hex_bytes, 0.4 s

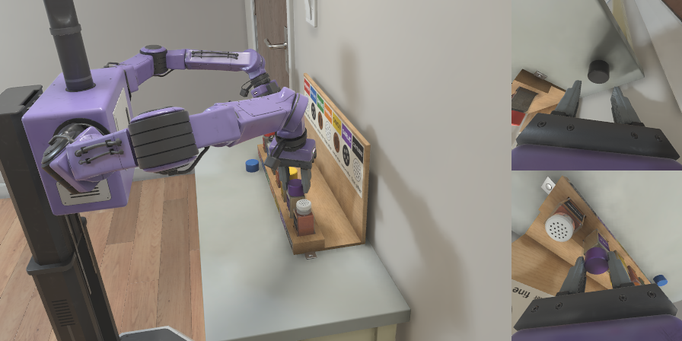R 58 548 938, 7 98 19, -93 -1 37, 40. L 37 600 1504, 39 86 -34, 66 0 75, 54. Base. Camera 660, -3 47 88, 100 7 0

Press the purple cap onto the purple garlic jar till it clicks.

8027FF83680A8187FC6CF8008008008008008006D8800800800
